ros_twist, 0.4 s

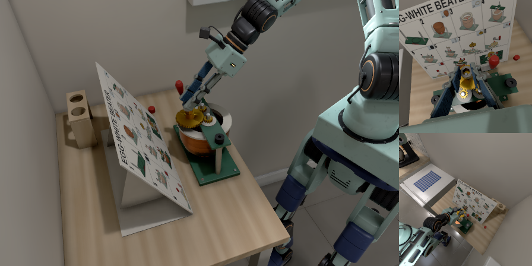R 338 -362 217, 61 -24 -75, -36 -93 0, 27. Base. Camera 774 192 758, -47 -55 -69, -76 65 0

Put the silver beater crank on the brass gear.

twist: {linear: {x: -0.006, y: 0.005, z: -0.003}, angular: {x: 0.00, y: 0.00, z: 0.00}}
gripper: {position: 0.000}
cmd_vel: {linear: {x: 0.000, y: 0.000}, angular: {z: 0.000}}
